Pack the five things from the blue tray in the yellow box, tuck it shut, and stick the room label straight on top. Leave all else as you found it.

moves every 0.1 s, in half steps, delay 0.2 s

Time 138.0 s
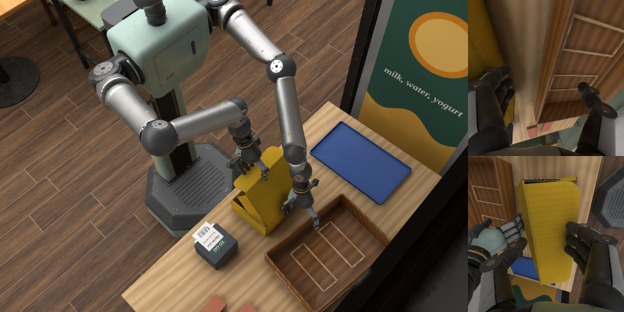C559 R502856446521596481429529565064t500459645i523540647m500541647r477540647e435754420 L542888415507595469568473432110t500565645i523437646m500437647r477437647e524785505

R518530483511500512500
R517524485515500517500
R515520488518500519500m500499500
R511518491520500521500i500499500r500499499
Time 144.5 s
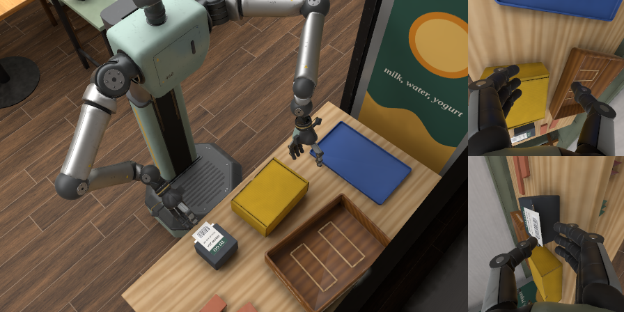C559 R441891415563550441464587534027t500477645i523522647m500522647r477522647e355810417 L551870468515593467568466435084t500552645i523449647m500450647r477450647e555765556

R521500480e498498499
R517498485
R512496489
hold
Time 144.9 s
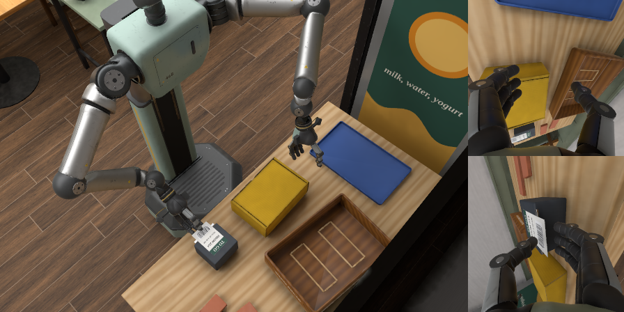C559 R445892410563550441464587534027t500477645i523522647m500522647r477522647e353810417 L551870468515593467568466434084t500552645i523449647m500450647r477450647e555765556

R502498501
hold
Rt500502500i500497500m500497500r500497500
Rt500504500i500495500m500495500r500495500
Ri500495500m500495500r500495500
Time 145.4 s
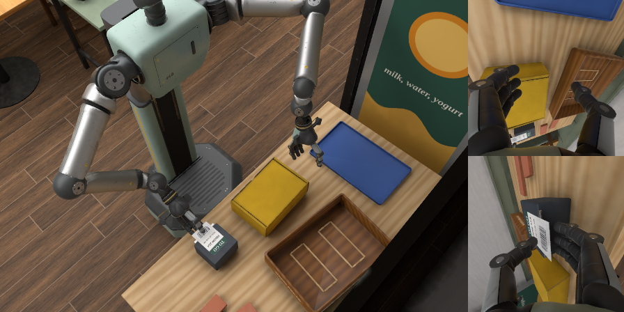C559 R447892408563550441464587534027t500477645i523522647m500522647r477522647e354810417 L551870468515593467568466435084t500552645i523449647m500450647r477450647e555765556

Rt500504501i500495500m500495500r500495500
Rt500504501i500495500m500494500r500495500
Rt500504500i500495500m500495500r500495500
Rt500506500i500494500m500494500r500494500
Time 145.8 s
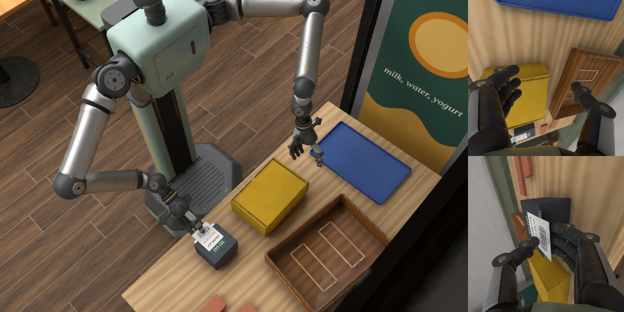C559 R447892408563550441464587534018t500481645i523516647m500516647r477517647e354810417 L551870468515593467568466435084t500552645i523449647m500450647r477450647e555765556

Rt500506500i500494500m500494500r500494500
Rt500505500i500494500m500494500r500494500
Rt500505500i500494500m500494500r500494500
Rt500506500i500495500m500495500r500495500
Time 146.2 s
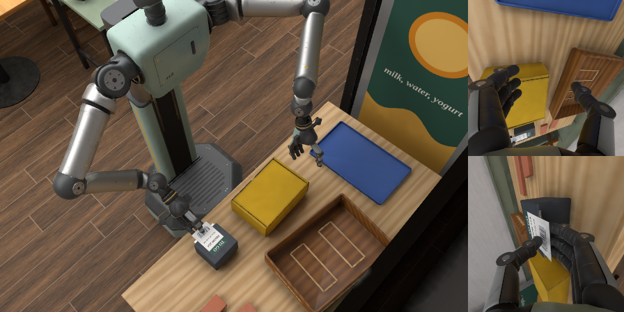C559 R447892408563550441464587534006t500486645i523510647m500510647r477510647e354810417 L551870468515593467568466435084t500552645i523449647m500450647r477450647e555765556

hold
Rt500502499i500499499m500498499r500499499
Rt500502498i500499499m500497498r500499499
hold
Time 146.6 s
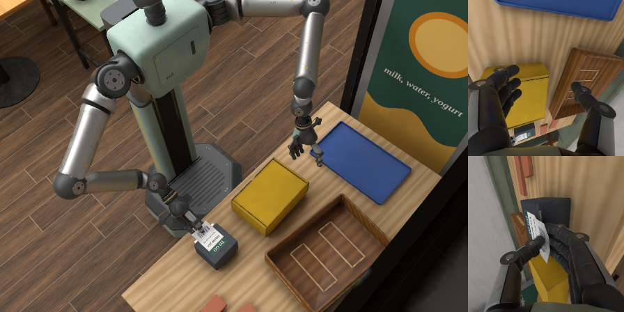C559 R447892408563550441464587534000t500490646i523505647m500507648r477505647e354810417 L551870468515593467568466435084t500552645i523449647m500450647r477450647e555765556

R499494502
R498486503m500498499
R496478507
R492472509
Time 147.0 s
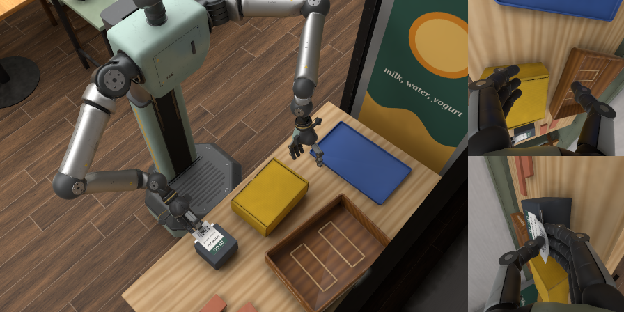C559 R447891408563550441464587534000t500490645i523504646m500506647r477505646e354809417 L551870468515593467568466434084t500552645i523449647m500450647r477450647e555765556

R489464512t500501500
R491462511
R493472507
R495484504
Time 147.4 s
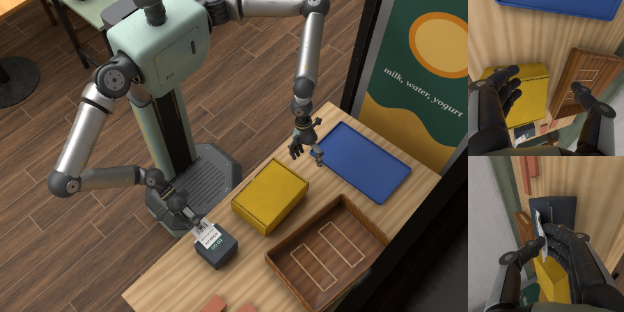C559 R446885409563550441463586534000t500490644i523504646m500506647r477505646e350807417 L551870468515593467568466435084t500552645i523449647m500450647r477450647e555765556

hold
hold
R503490514
R508478527502500501500
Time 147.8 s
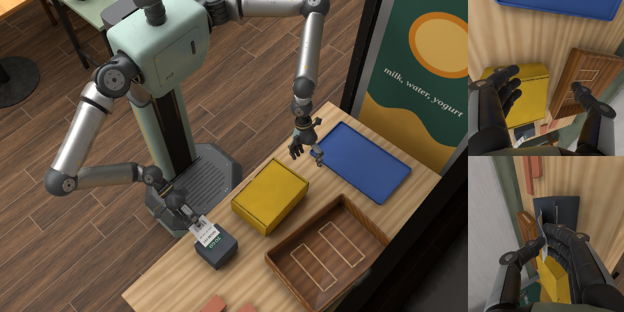C559 R445882410563550441464587534000t500490645i523504646m500506647r477505646e348805417 L551870468515593467568466434084t500552645i523449647m500450647r477450647e555765556

R519460547502500504500
R529448560504500505500
R544450563504500505500e542552506
R563460557502500504500e552580520
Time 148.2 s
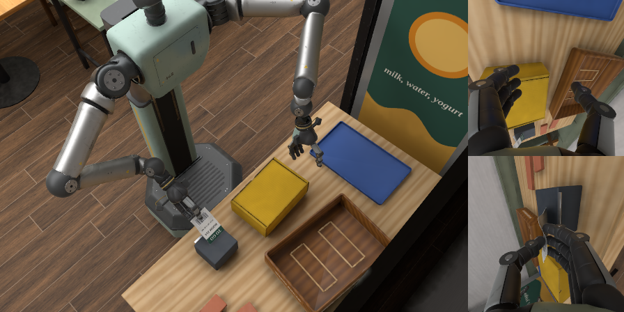C559 R448876417562552442462585536000t500490645i523504646m500506647r477505646e350806417 L550870468515593467568466434084t500552645i523449647m500450647r477450647e555765556

R579476543502500504500e562596534
R592486532502500504500e579592536
R599492528503500502500e602576532
R600494526503500502500
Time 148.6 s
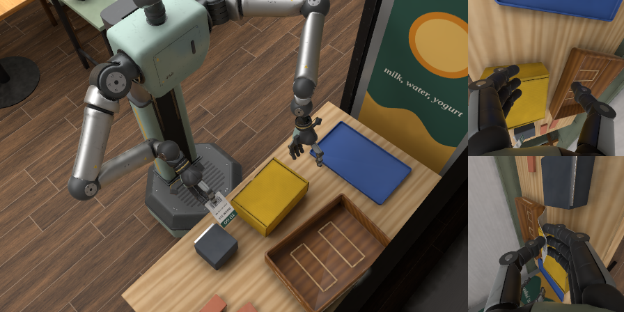C559 R463869428560556444459583538000t500490645i523504646m500506647r477505646e360822421 L551870469515593467568466435084t500552645i523449647m500450647r477450647e555765556

R604494524503500502500e616536517
R603494525502500504500e617520513
R597494528504500505500e610510515
R586496533e605492508 L497498501
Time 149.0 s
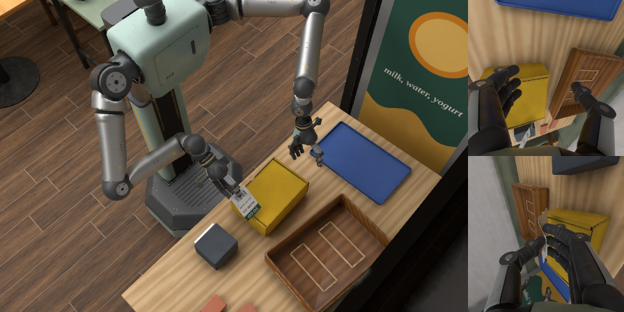C559 R486869433559559445457581540000t500490645i523504646m500506647r477505646e383835427 L551870469515593467568466435084t500552645i523449647m500450647r477450647e555765556

R572502540502500504500e593480502 L494500491
R555510544502500504500e567486508 L490500479500498500500
R539518545505500503500e545496515 L484504458503498499500
R525524545e532502514 L479506441506498499500
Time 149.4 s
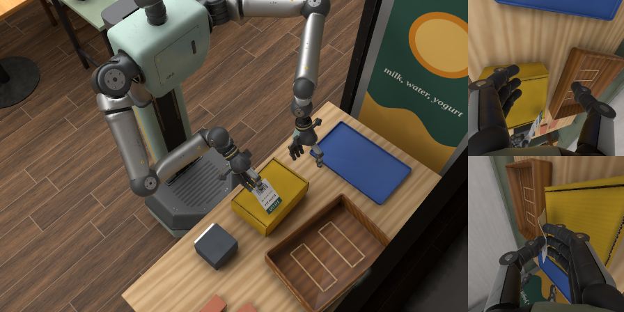C559 R504869440557562446454579542000t500490645i523504646m500506647r477505646e406833429 L550870467515593467568466435084t500552645i523449647m500450647r477450647e555765555

R511524538503500502500e517504511 L476508428507498497500
R500522529e501508510 L473510425507498497500
R491524521e488512507 L471510425507496497500
R486524517e486512503 L466512429505496496500
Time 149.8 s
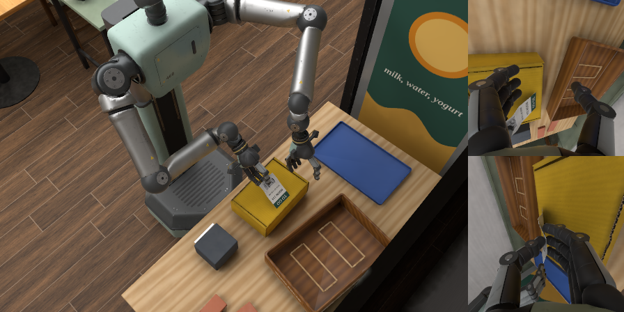C559 R510875448556564447453577544000t500490645i523504646m500506647r477505646e416831430 L546873454516594471569468434085t500552645i523449647m500450647r477450647e551766540

R484522513e487510501 L458516433506498494500
R487520513e487510501 L453518440506498494500
R491514511e487508501 L456520451506496494500
R493508507e489508502 L465520462503498495500
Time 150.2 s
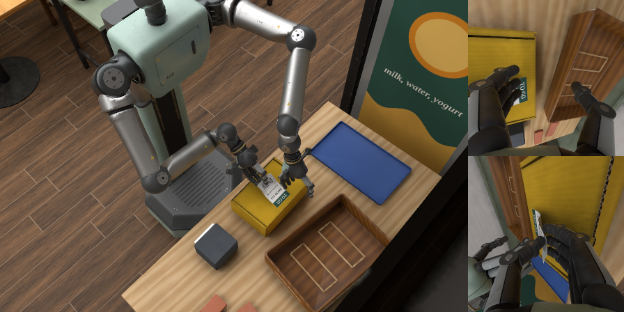C559 R508881451556564447453577544000t500490645i523504646m500506647r477505646e416831430 L539876438519595476569470434085t500552645i523449647m500450647r477450647e540770521

Rm500498499e489508502 L476520479502498497500
R497500505 L488516492
L497514498
L499514502
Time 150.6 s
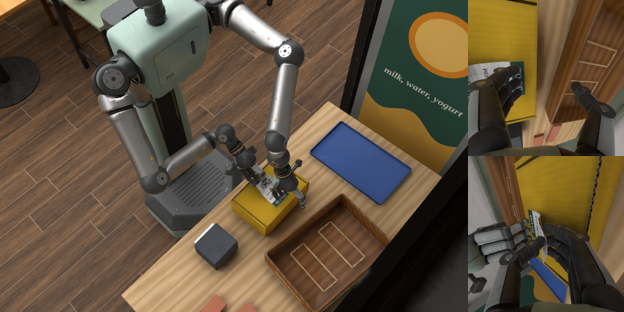C559 R507883451556564448453577544000t500490645i523504646m500506647r477505646e415831430 L532881431522595480570470435085t500552645i523449647m500450647r477450647e530774510

L499510502
L497504501
hold
hold
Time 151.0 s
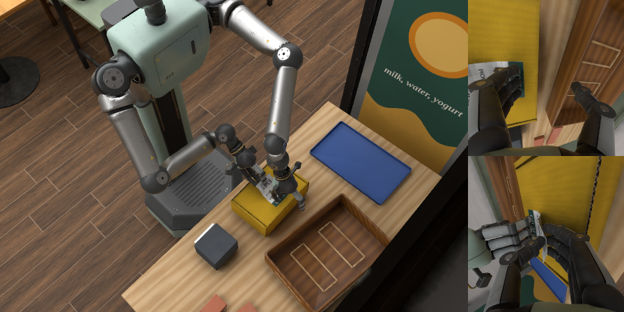C559 R507883452556564448453577544000t500490645i523504646m500506647r477505646e415831430 L532883431522595480570470435085t500552645i523449647m500450647r477450647e529777509

L499506502
L499508502
Rm500499500
Rt500499500m500501500 Lr500499500
